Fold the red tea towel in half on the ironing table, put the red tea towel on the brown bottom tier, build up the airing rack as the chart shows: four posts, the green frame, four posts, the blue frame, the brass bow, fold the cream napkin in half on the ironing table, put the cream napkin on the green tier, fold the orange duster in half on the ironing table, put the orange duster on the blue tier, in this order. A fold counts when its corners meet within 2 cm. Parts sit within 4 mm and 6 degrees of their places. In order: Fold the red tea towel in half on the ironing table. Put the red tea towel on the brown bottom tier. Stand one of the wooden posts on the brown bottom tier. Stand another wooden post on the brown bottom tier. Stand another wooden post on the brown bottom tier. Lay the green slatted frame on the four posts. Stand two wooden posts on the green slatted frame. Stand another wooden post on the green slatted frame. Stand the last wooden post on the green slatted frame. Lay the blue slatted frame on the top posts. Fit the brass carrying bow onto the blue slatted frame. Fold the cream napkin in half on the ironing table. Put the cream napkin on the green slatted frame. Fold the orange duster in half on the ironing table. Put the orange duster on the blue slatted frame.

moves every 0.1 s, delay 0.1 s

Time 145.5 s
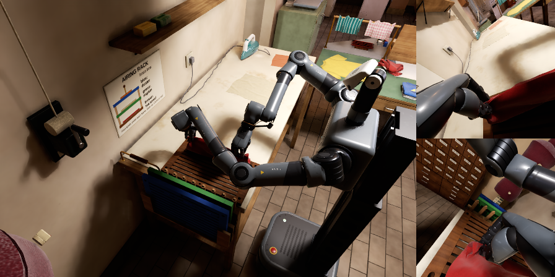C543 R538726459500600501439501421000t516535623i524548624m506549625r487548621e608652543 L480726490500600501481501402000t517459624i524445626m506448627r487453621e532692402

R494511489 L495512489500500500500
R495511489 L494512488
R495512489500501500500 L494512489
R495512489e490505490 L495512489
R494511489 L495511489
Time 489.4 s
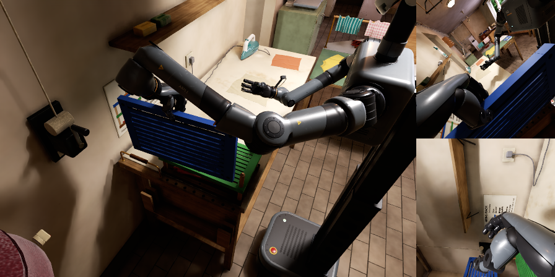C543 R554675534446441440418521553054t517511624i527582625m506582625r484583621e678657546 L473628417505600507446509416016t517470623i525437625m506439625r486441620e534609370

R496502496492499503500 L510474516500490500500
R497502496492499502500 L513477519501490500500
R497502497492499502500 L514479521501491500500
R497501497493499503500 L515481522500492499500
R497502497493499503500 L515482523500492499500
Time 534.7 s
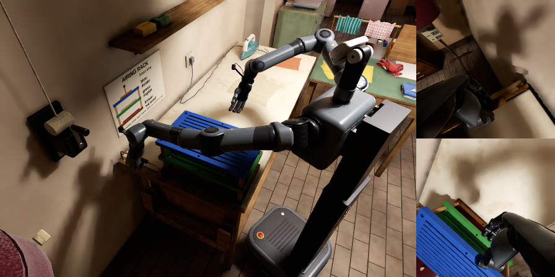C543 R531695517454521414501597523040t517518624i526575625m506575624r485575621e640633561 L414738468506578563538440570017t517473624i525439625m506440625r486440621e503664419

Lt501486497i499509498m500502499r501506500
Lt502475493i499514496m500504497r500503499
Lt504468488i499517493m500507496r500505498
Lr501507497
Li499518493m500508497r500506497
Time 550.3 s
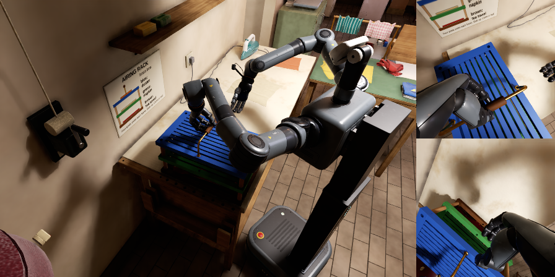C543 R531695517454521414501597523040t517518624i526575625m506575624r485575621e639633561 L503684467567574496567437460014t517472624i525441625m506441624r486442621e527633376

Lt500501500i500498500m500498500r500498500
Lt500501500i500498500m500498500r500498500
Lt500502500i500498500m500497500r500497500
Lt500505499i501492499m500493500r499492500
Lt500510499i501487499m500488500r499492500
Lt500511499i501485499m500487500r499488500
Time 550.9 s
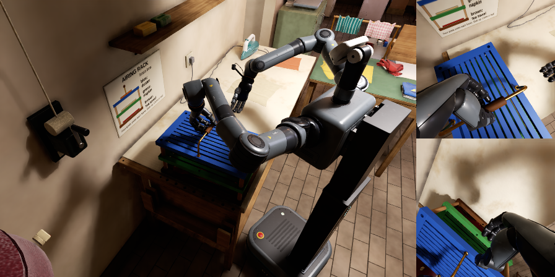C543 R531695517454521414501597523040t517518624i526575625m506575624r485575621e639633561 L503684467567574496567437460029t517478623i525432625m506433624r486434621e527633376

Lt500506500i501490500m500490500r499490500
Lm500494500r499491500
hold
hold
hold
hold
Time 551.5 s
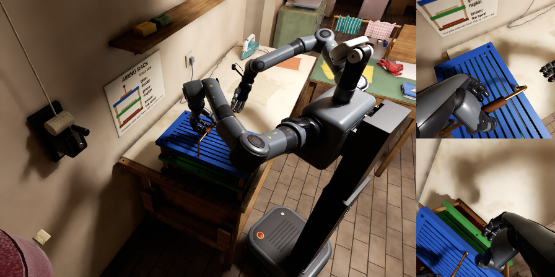C543 R531695517454521414501597523040t517518624i526575625m506575624r485575621e639633561 L503684467567574496567437460046t517484623i526423625m506422624r485423621e527633376

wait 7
R503499506503498500500t500497500i500503500m500504500r500503500 L496496500t500503500i500496500m500496500r500496500
R507499514506496501500t500491500i501509500m500509500r499509500 L492491500t500507500i501493500m500493500r499492500
R510499520509495501500t500491500i501509500m500510500r499509500 L490487500
R512499523512493501500 L488485502501500501500m500496500
R512497523513492501500m500503500r500503500 L489484503501501502500
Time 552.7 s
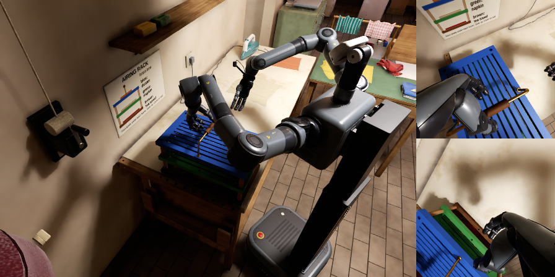C543 R536695525460532414497593536058t517510624i527584625m506584624r484584621e643631561 L498679467567574497567438460059t517491623i527416625m506416624r484415621e525633377

R511497522513493501500 L492484503501501503500i500499500
R510497520513493501500 L494484503501501503500
R510496518513492501500e506490497 L494485503501502503500
R509495518513492501500e505489496 L494488504501502503500
R508496517513492501500 L494491504501502504500
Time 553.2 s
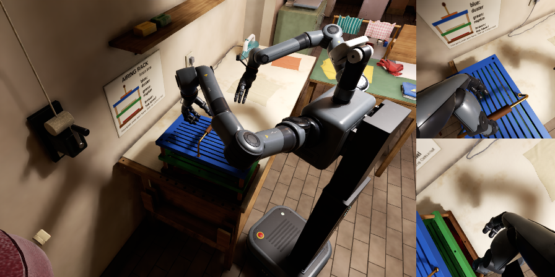C543 R541694535471551419490583555059t517509624i527584625m506585624r484585621e646627560 L494672469563578496569442457060t516491623i527415625m506415624r484415621e524633379

R508497516513493501500 L496496506501503506500
R508497515513493501500 L498499509502504507500
R508497514513492501500 L501499513503504508500
R508496514513492501500 L503499517503504509500
R508497514513493501500 L506500521502504509500
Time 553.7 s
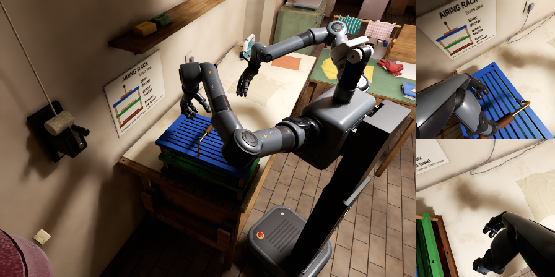C543 R546693544481569430479567572059t517509624i527584625m506585624r484585621e650623559 L493670474552585496573453451060t516491623i527415625m506415624r484415621e522633381

R507497513513493501500 L507500525502504508500
R507497512512492501500 L508500527503504508500
R507498512512492501500 L509500528503504508500
R507497512513493501500e505492496 L510501529502504508500
R507497512513493501500 L510501529503504509500
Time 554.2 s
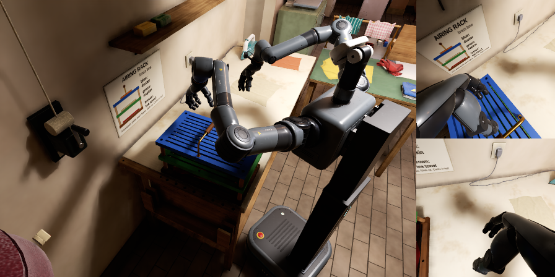C543 R551692551489584447467547582059t517509624i527584625m506585624r484585621e654620558 L497670488538592496575467443060t516491623i527415625m506415624r484415621e518634386

R507497512512493501500 L510501528503504509500
R508497512512493501500 L510501528503504508500
R508497513513492501500 L510501528503505508500
R508497514513492501500 L510503527503505509500
R507496514513493501500 L509506526503504509500e492502518
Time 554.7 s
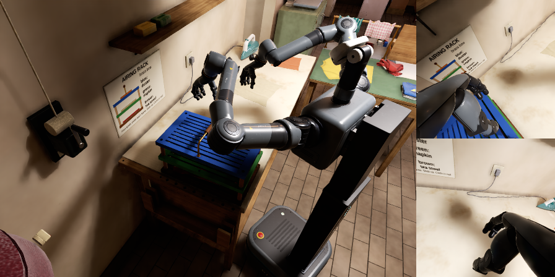C543 R555691559494594468455526585059t517509624i527584625m506585624r484585621e658618556 L502671504522597499574482435060t516491623i527415625m506415624r484415621e512636396

R508496514512493501500 L510508526503504509500e493501519
R507497513512493501500 L510510526503504509500e492505520
R507497514512493501500 L510512526502504508500
R507496514512493501500 L510512526502504508500
R507496513511493501500 L510513525503504508500
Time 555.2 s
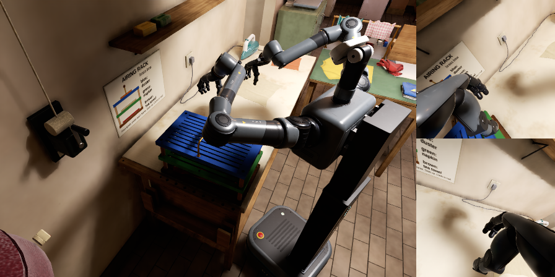C543 R559689568495599490443505582059t517509624i527584625m506585624r484585621e664618556 L507676518506600502570497429060t516491623i527415625m506415624r484415621e507639408

R506497511510494501500 L509512523503504507500
R505497509508495501500 L508510519502503506500
R504498507506497500500 L506507514502502505500
R503499505504498500500 L504506510501501503500
L502503505501501501500
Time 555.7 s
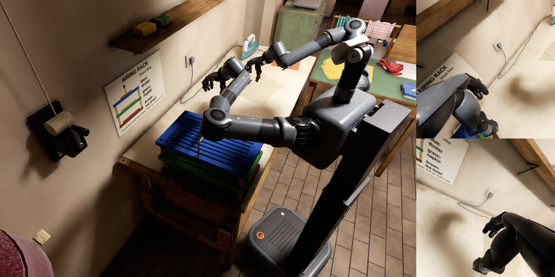C543 R562687573495600505435492576059t517509624i527584625m506585624r484585621e670619556 L511682529495600506566508425060t516491623i527415625m506415624r484415621e505643418

hold
R500500500
hold
hold
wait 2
R499500500501500500500
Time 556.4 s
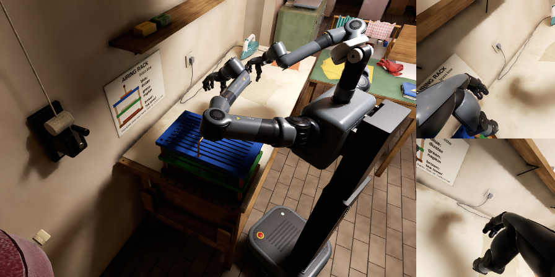C543 R562687574494600506435492576059t517509624i527584625m506585624r484585621e670620556 L511682530494600507565509425060t516491623i527415625m506415624r484415621e504644419

hold
R500500500
hold
hold
B497500495
B490500481
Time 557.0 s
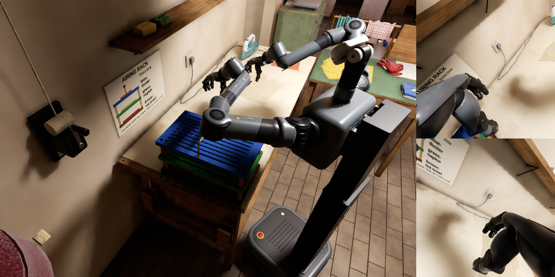C543 R562687574494600507435491575059t517509624i527584625m506585624r484585621e670620556 L511682530494600507565509425060t516491623i527415625m506415624r484415621e504644419

R502499500 B481501463
L505498499 B476501452
B478501457
B486500473
B495500490
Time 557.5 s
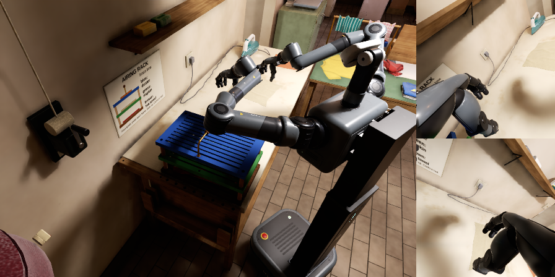C543 R589687574495600508446491584059t517509624i527584625m506585624r484585621e693620541 L532681537495600508554509416060t516491623i527415625m506415624r484415621e509644430

R492503502 L491504502 B500500496
B501500488
B501500475
B500500463
R506498500 L507497500 B500500455
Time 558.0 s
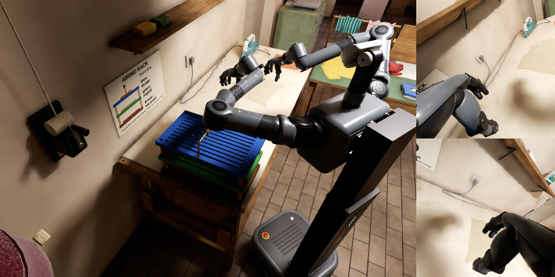C543 R594687577496600508451491587059t517509624i527585625m506585624r484585621e699620537 L536683543496600508549509413060t516491623i527415625m506415624r484415621e509644438

B500500449
B500500443
R499501500 B500500438
L500500500 B500500432
L503499500 B500500427
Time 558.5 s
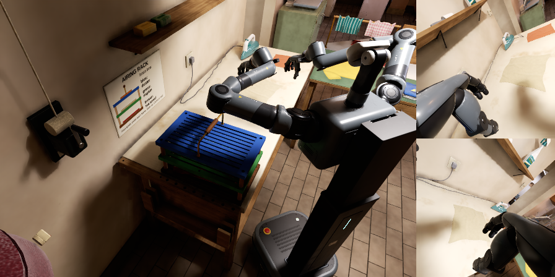C543 R626687583498600509470491595059t517509624i527585625m506585624r484585621e721620521 L562682562498600508530509405060t516491623i527415625m506415624r484415621e513644467

B500500422
B500500420
B500500419
B500500419
B500500419
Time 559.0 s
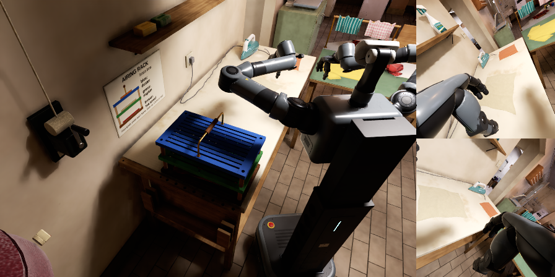C543 R667687580500600509497491600059t517509624i527585625m506585624r484585621e740620499 L599682578500600509503509400060t516491623i527415625m506415624r484415621e525644496

B500500420
B500500422
B500500426
B500500431
B500500437
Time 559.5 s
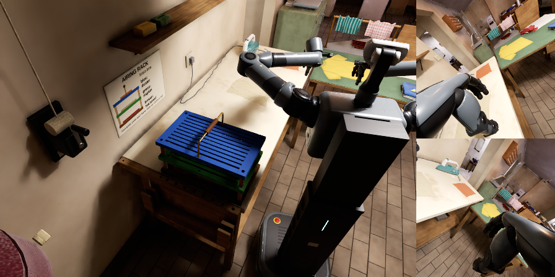C543 R712687563503600508529491595059t517509624i527584625m506585624r484585621e756620459 L648682582503600508471509405060t516491623i527415625m506415624r484415621e553644531

B500500443
B500500450
L499500500 B500500458
R499500501 B500500466
L498500500 B500500474
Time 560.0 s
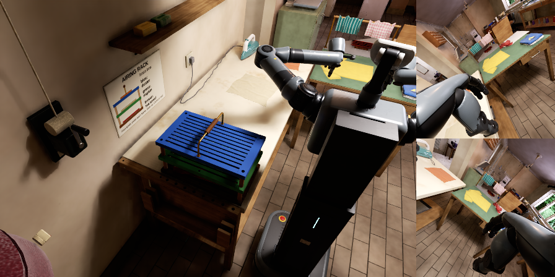C543 R735687547504600508546491589059t517509624i527585625m506585624r484585621e758620441 L675682578504600508454509411060t516491623i527415625m506415624r484415621e570644543

R498499501 B500500483
R498499501 L498500501 B500500492
B503500499
B510500501
B519500501
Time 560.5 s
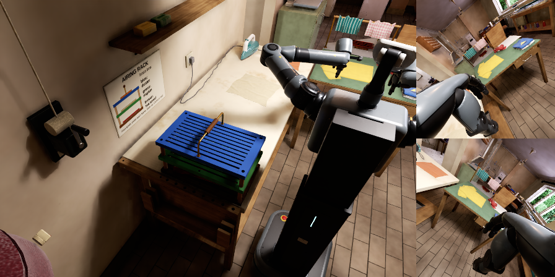C543 R741687542505600508551491586059t517509624i527584625m506585624r484585621e759620436 L682682576505600508449509414060t516491623i527415625m506415624r484415621e576644548

B529500500
B537500500
B544500500
B551500500
B557500500
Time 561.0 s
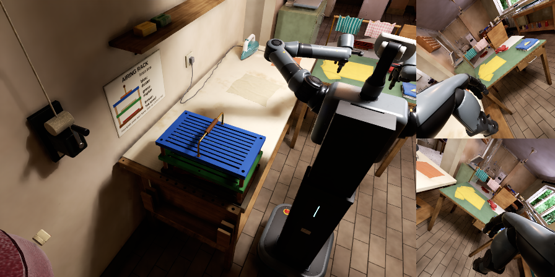C543 R749687557505600508551491586059t517509624i527584625m506585624r484585621e767620449 L691682591505600508450509414060t516491623i527415625m506415624r484415621e584644562

B561500500
B563500499
B565500499
B565500500
B564500500
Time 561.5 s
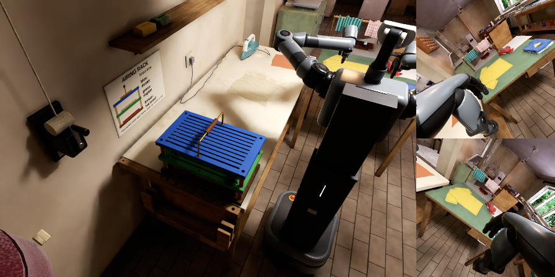C543 R766687586505600508551491586059t517509624i527584625m506585624r484585621e784620478 L708682620505600507449509414060t516491623i527415625m506415624r484415621e601644591

B562500500
B558500500
B552500500
B546500499
B539500499
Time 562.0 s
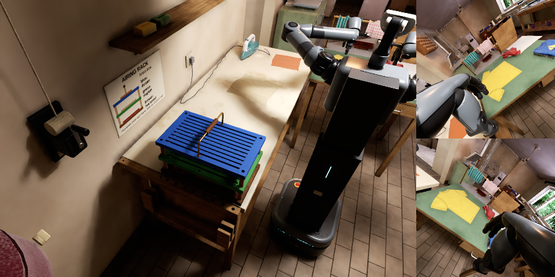C543 R785688617505600507551491586059t517509624i527585625m506585624r484585621e803620511 L726683651505600507449508414060t516491623i527415625m506415624r484415621e620644623

B531500500
B522500500
B513500500
hold
hold
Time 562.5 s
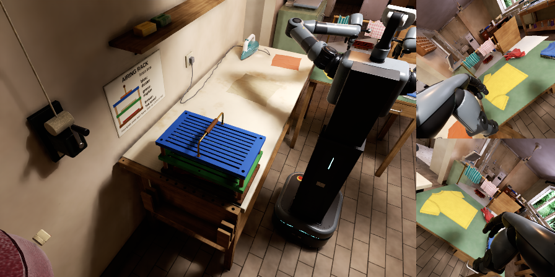C543 R791688628505600507551491586059t517509624i527585625m506585624r484585621e809620519 L733683662505600507449508414060t516491623i527415625m506415624r484415621e626644633

B500500500
B500500502
B500500508
B500500516
B500500524
